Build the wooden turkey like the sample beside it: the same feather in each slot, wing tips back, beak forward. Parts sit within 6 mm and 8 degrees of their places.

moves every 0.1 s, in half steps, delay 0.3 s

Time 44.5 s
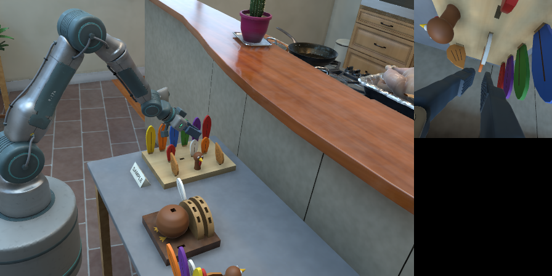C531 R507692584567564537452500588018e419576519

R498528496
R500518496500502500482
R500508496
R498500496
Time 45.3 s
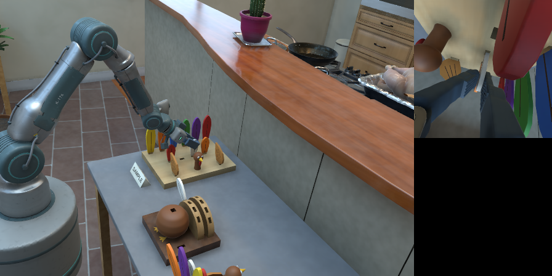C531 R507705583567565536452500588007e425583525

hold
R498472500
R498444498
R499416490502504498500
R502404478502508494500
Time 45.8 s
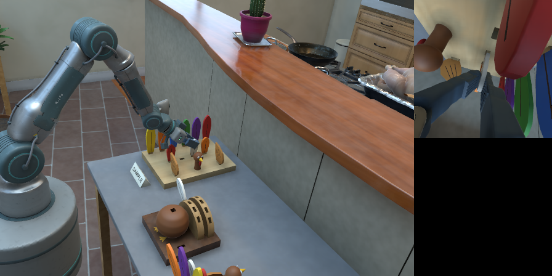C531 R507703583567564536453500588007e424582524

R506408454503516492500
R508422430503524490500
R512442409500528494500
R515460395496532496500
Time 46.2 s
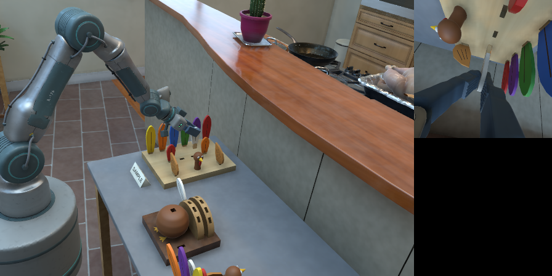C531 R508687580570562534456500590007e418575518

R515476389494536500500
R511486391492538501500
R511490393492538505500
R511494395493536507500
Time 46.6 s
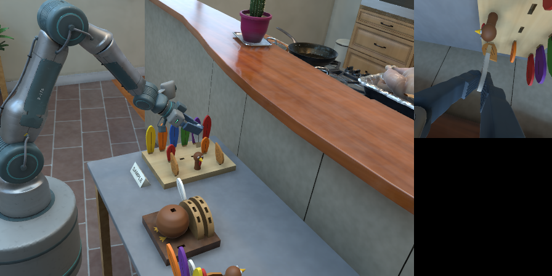C531 R511676557579560516479502598007e409568507

R511494397495536508500
R508494400495538510500
R506494406497538512500
R506496408499536512500
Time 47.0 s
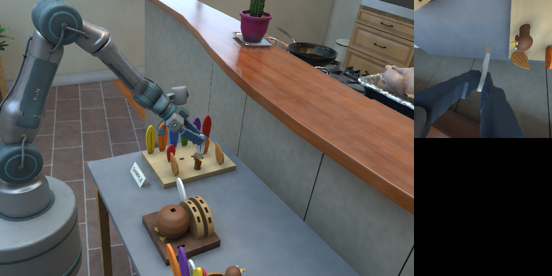C531 R514674538577563495502505600007e408566503

R505494410501534512500
R505494412503534514500
R505494416505534514500
R503496418507532515500
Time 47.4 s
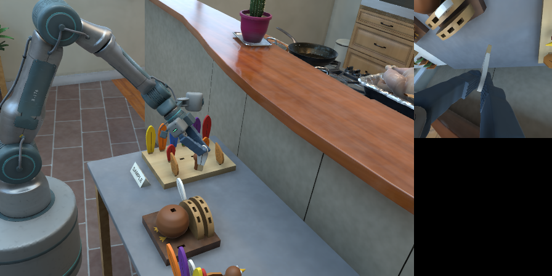C531 R516674515566570473531508595007e410566498

R503494420509532515500
R503494420513532515500
R504494422515530515500
R504494422517528513500
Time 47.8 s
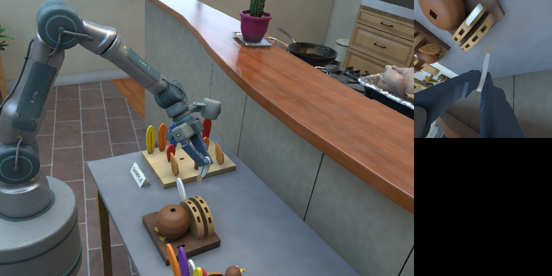C531 R517673498549578463552508585007e413566494

R504494422517528511500
R503496420519528512500
R505500420521526510500
R505506420523526510500
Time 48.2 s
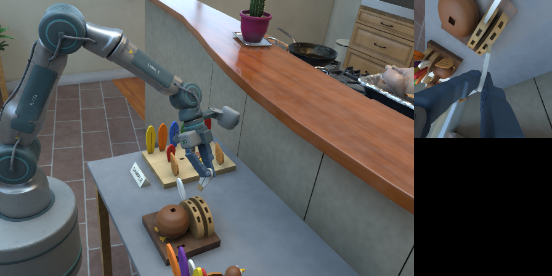C531 R519672483534587464567505574007e416567490

R504518422523524510500
R504530426523522512500
R503544442521518512500
R499552460519514512500
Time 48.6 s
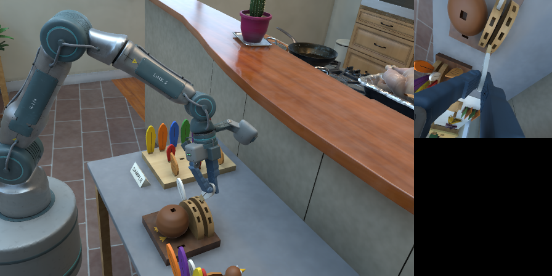C531 R520674466520594473580500559007e421569482

R496546482511508507500
R492532497506502502500
R492514503
hold
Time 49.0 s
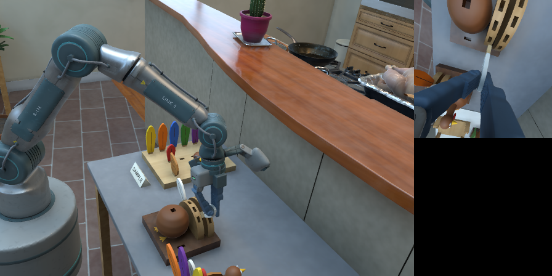C531 R521685455508599487587499548007e432575473

hold
hold
R495506508500502500500
R493514515
R493516515498502500500
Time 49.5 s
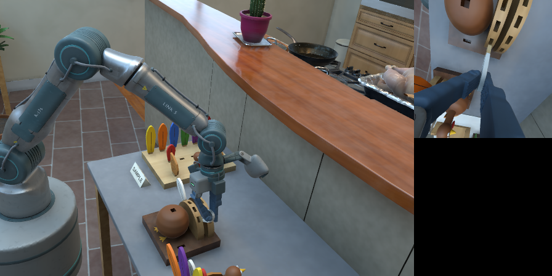C531 R520687455508599488587499549007e433576473

R491514511
R489514511500500500500
R491516515
R491516515
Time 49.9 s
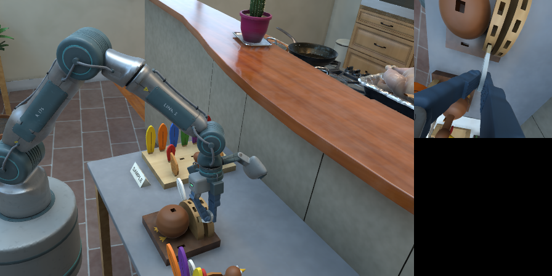C531 R519690458508599487588499547007e433576474

R491514511
R494506505
hold
hold
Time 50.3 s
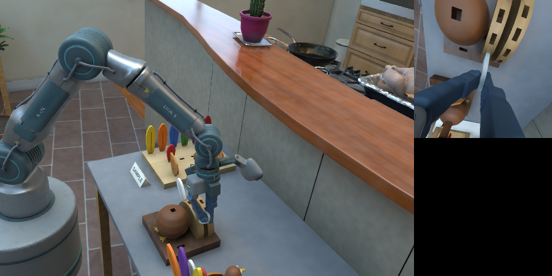C531 R517695461508599487588500548007e434576475

R498500502500500500511
hold
hold
hold
R498482498
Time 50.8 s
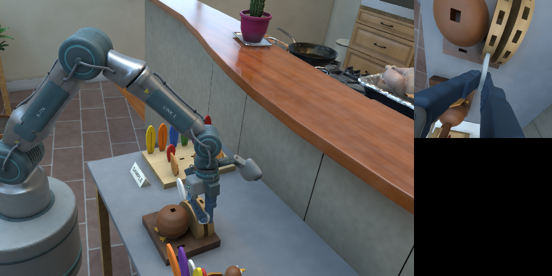C531 R517695461508599487588500548009e434576475

R500458498
R502432502498498498500
R501412508495496494500
R492418525489490491500
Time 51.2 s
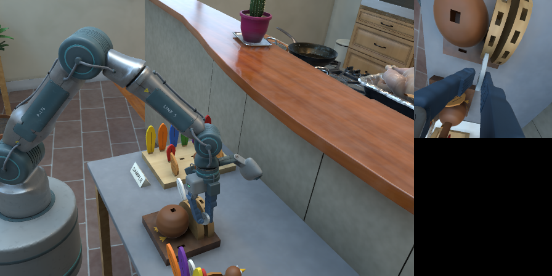C531 R518691461508599487588499548018e432576476

R482444551481482490500
R476474568477476490500
R476490574479474490500
R474498570481472492500
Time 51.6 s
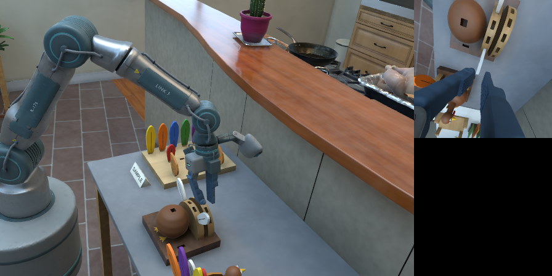C531 R517677465513597481585498553018e425571478

R476502568481470490500
R478506568483470491500
R476506568485470489500
R476508566487470489500
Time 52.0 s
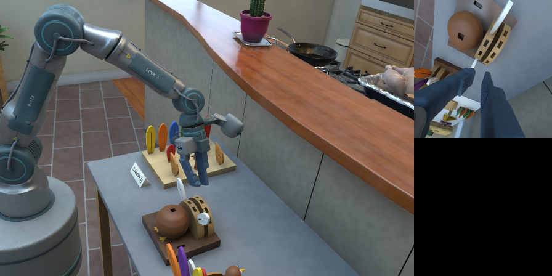C531 R512675483527591469570503571018e415566487

R476506566489468489500
R478508566491468489500
R478508568493468489500
R478506568495466490500
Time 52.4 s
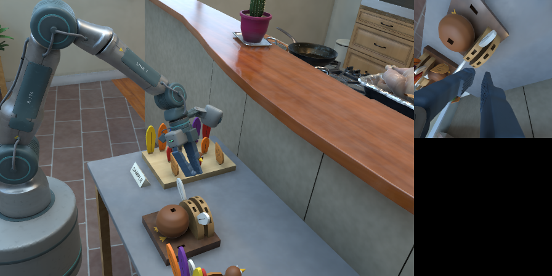C531 R507677497542585467552507585018e409565492

R476506570497466490500
R476508572499466490500
R476510574501464492500
R474508576502464494500
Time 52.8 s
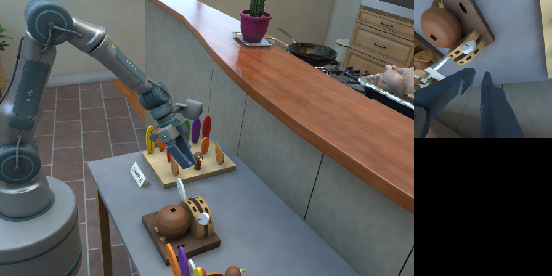C531 R503679511554580474533508594018e406564495

R473508580502464494500
R473508582504464494500
R471510584504464496500
R469510586506464499500
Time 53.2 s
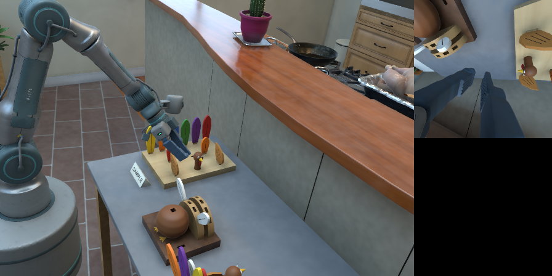C531 R498682529565576492505507600018e402563498

R468512590506464500500
R466512594506464502500
R466512597506464502500
R466516592504468504500
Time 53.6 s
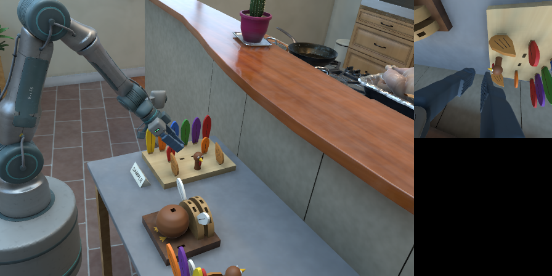C531 R492684546566575510481504598018e401563500

R471522580502472504500
R481524557502480504500
R494522528
R499512508
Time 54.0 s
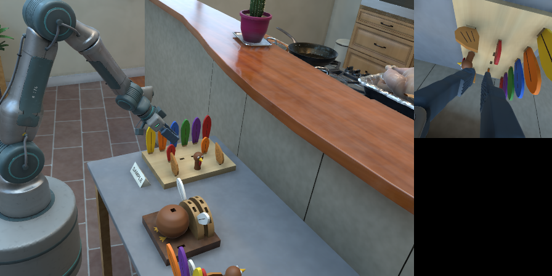C531 R484689568559576528456501590018e404566507

hold
hold
hold
hold
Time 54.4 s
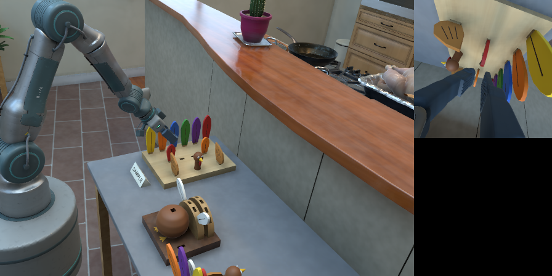C531 R484693571556577531452500588018e406568510

hold
R500522498500498500500
R500544496
R500550498500498500500
R498540498
R498530496
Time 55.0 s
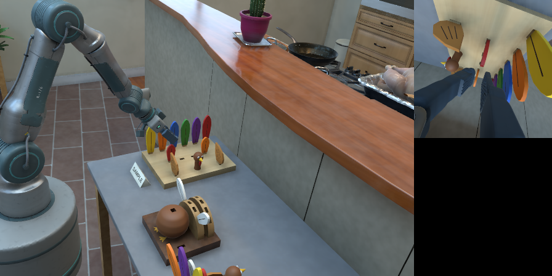C531 R484694571556577531452500588018e407568511

R498520496500500498482
R500508494
hold
hold
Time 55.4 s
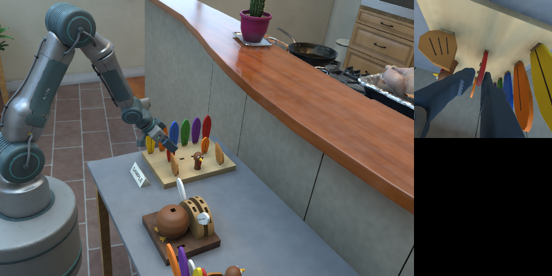C531 R484704571556577532451500587018e413572516

R498498498
hold
hold
hold
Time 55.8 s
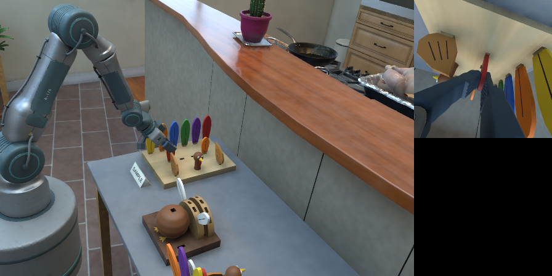C531 R484705570556576532451500587007e414573517

hold
R498472500
R500444498
R500420494502504498500
R503408486504508494500
R509404467509516489500
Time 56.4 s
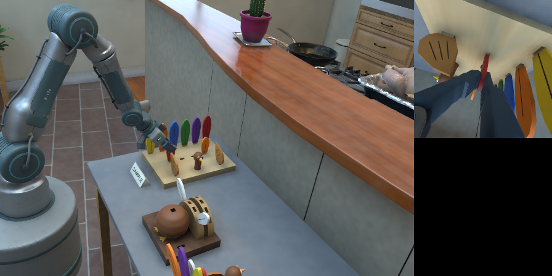C531 R484704570556576531451500587007e413572516

R517412441509524487500
R525430422507532489500
R530450410505536492500
R530466404502538494500
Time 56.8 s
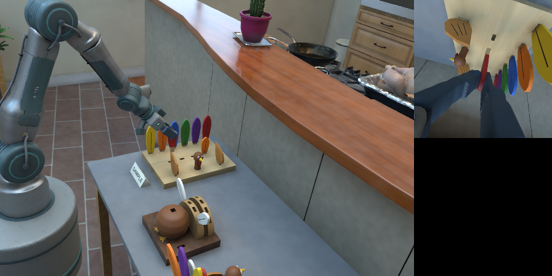C531 R486683565563572530459498591007e399563502

R528476404500540496500
R526480406498540498500
R524482408498538500500
R522484409500538502500
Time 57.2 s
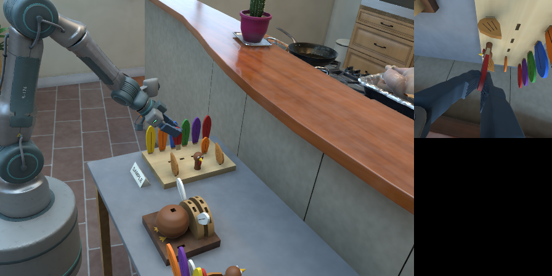C531 R492674549572568517480496598007e395561496

R521484411500540504500
R521484415500540504500
R521486417502538504500
R521486419503536506500
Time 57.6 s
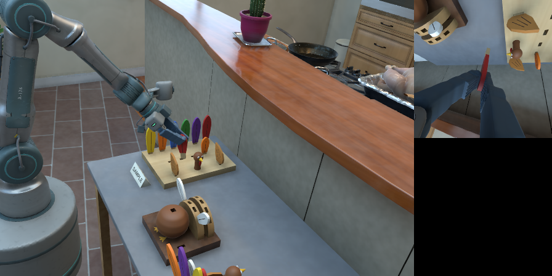C531 R498670527573568494512496599007e393560492

R519486421503536506500
R516484423503538506500
R516484423505538506500
R516484423507536507500
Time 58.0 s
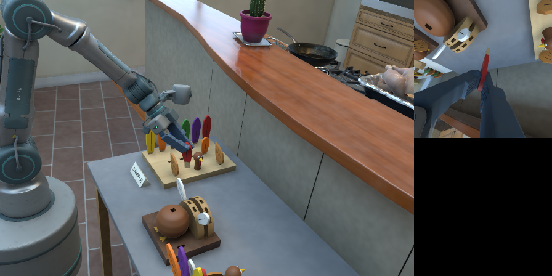C531 R503667510565572476539495592007e395561490

R516486423509534507500
R516490423511534509500
R516496423511534509500
R516510423511534511500
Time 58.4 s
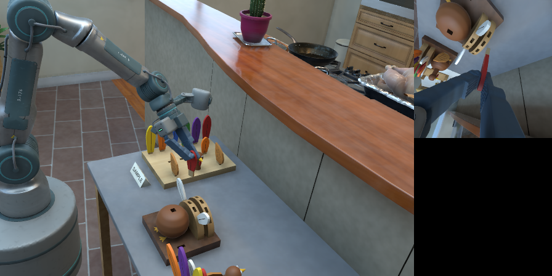C531 R506664495555576465560494580007e398561489

R514524427511532513500
R511540443511526515500
R505550462509518517500
R500546482505510512500
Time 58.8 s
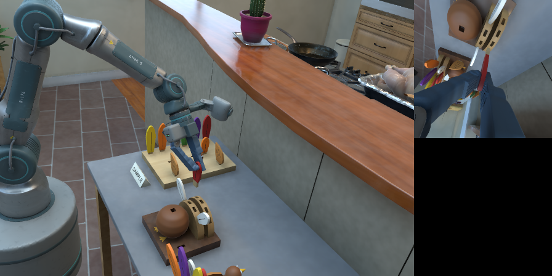C531 R510665479539583460579493561007e405563487

R497534494
R496516500500502500500
hold
hold
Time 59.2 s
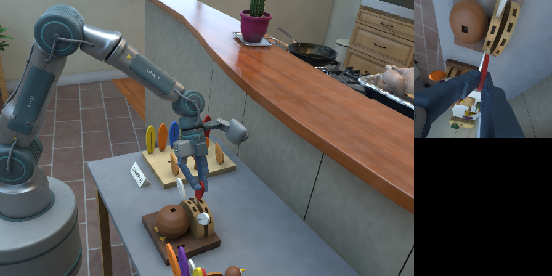C531 R512676470522589461588500548007e418567485

hold
R496508500
R494518501
R496520504500498500500
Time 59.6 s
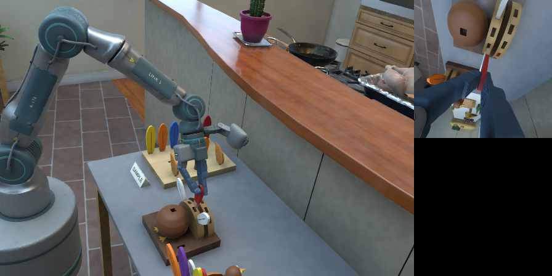C531 R512677470522589461588500548007e419568485

R496518506
R494520503
R494522503
R496520506
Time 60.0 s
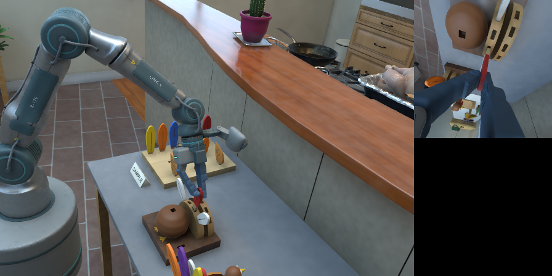C531 R512681470522589461588500548007e420569486

R496516504
R496508502
hold
hold
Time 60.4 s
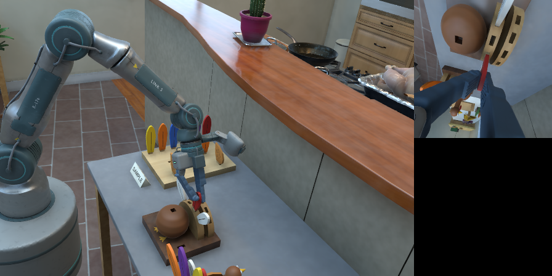C531 R511686472522589461587500548007e423570486

R496500500500500500511
hold
hold
R498498500
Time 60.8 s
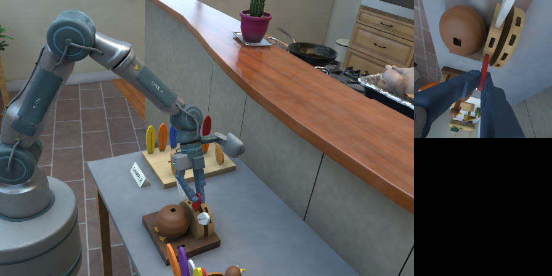C531 R511687472522589461588499548007e423570487

R500484500
R502458500
R501434506500498500500
R502420518500492498500
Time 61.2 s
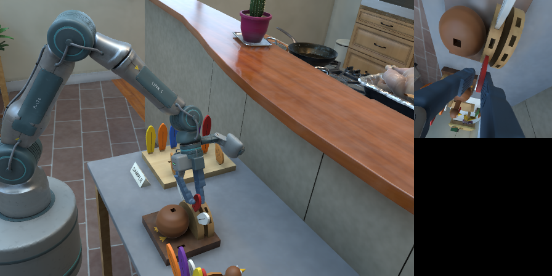C531 R511686472522589461588500548018e422570487

R504436545498484496500
R506474577499476492500
R506504597497468492500
R504514597497466492500
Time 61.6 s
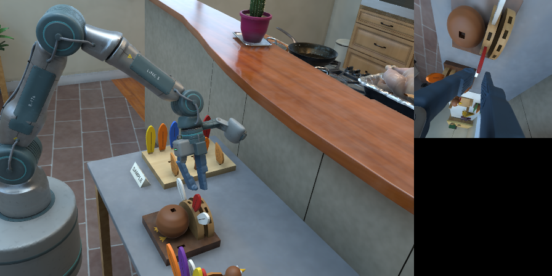C531 R512672476526589462584498554018e415566487

R502512593499466490500
R503512589499466490500
R503512587499466490500
R505510587499464490500
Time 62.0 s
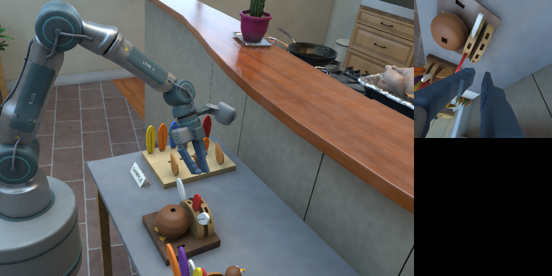C531 R514674495538586466571496570018e413566491

R503510585499464490500
R501510582499466490500
R501510580499466490500
R503508581499466490500
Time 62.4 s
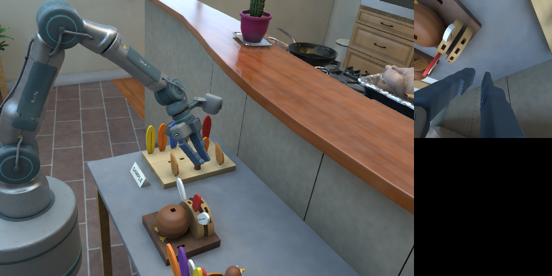C531 R515677514552582477550493586018e412566496

R503508581497466490500
R501508580497466490500
R501508582499464490500
R501508582499464490500
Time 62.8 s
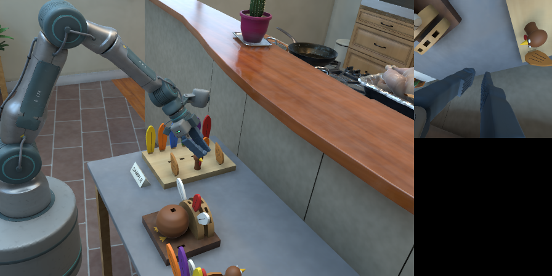C531 R516679531562578490526492596018e412567501

R501508584499466492500
R501508586499466490500
R501508588499466490500
R500510590499466490500
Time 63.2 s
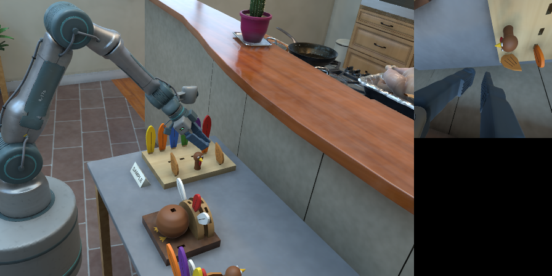C531 R517682549568573505499493600018e414569506

R500510594497464490500
R500510600497464490500
R500512594499468492500
R501516578501474492500
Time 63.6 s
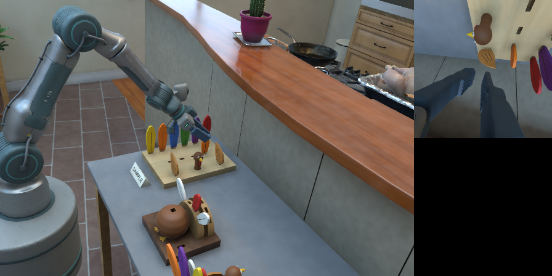C531 R517685572570568524471497596018e419574514

R501518554500484494500
R502520528500492496500
R501514510
R500506502
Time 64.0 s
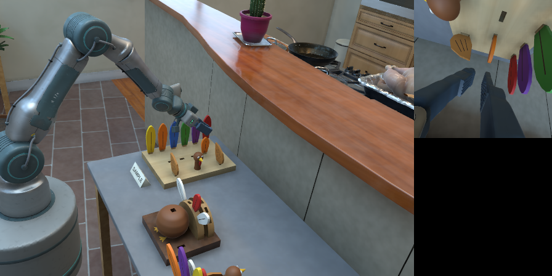C531 R518689587567565535454500589018e422579520

hold
hold
hold
R500520498500498500500
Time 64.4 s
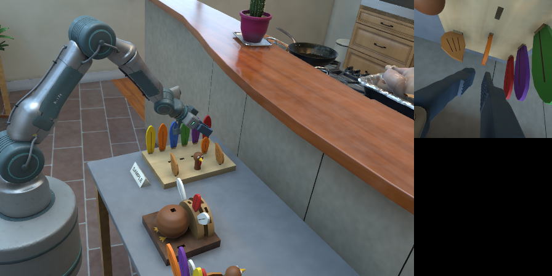C531 R518692590567564536452500588018e425582523

R500544500
R500552500
R498542500502500500500
R498528496
R498518496500500500482
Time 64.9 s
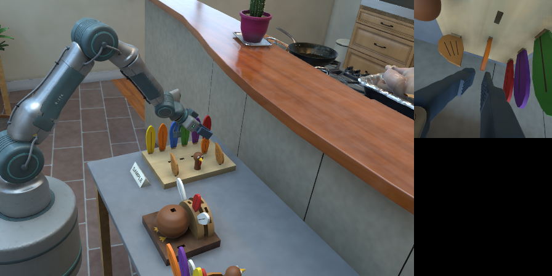C531 R518699590567565537451500587018e428585525

R498508496
R500500496
hold
R498496498
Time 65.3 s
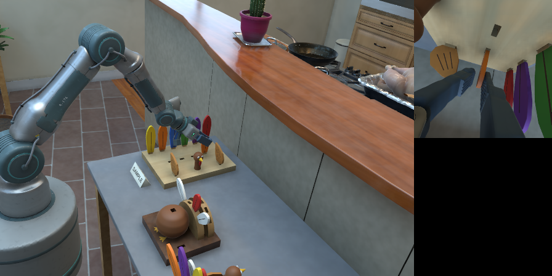C531 R518705590567565537451500587017e430588527

hold
hold
hold
hold
R498470500
